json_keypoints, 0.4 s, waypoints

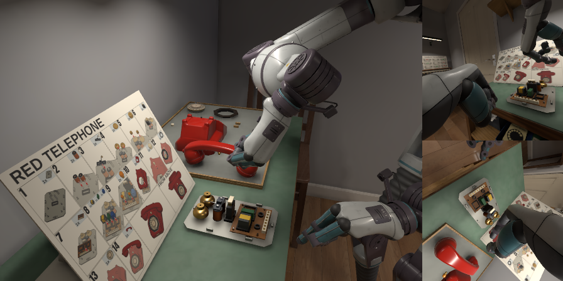R 636 -76 145, 20 -79 -58, 63 56 -55, 3, tips 21 41 153, 24 75 155, 9 55 93. L 579 148 45, 61 -37 -70, -79 -24 -57, 0, tips 29 -54 100, 26 -59 153, 8 -54 93. Base. Camera 924 523 503, -31 -84 -44, -94 34 1
{"right": {"points": [612.2, 19.4, 213.9, 629.0, -82.1, 151.2, 643.7, -69.1, 138.4], "thumb": [21.4, 40.8, 153.5], "index": [24.0, 74.8, 155.2], "middle": [8.8, 54.5, 92.9]}, "left": {"points": [504.9, 192.3, 129.0, 570.8, 145.8, 39.5, 586.6, 150.7, 50.8], "thumb": [29.5, -53.5, 100.1], "index": [26.0, -59.0, 153.3], "middle": [8.4, -54.0, 93.3]}, "base": [0.0, 0.0, 0.000]}

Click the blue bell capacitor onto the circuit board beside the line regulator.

{"right": {"points": [577.2, -53.0, 214.4, 623.2, -157.7, 176.1, 627.1, -146.0, 156.1], "thumb": [21.2, 40.2, 153.3], "index": [23.9, 74.8, 155.0], "middle": [8.8, 54.5, 93.0]}, "left": {"points": [504.8, 191.9, 129.0, 570.6, 145.7, 39.4, 586.4, 150.5, 50.7], "thumb": [29.6, -55.1, 100.1], "index": [25.5, -59.8, 153.6], "middle": [8.3, -54.0, 93.2]}, "base": [0.2, 0.0, 0.000]}
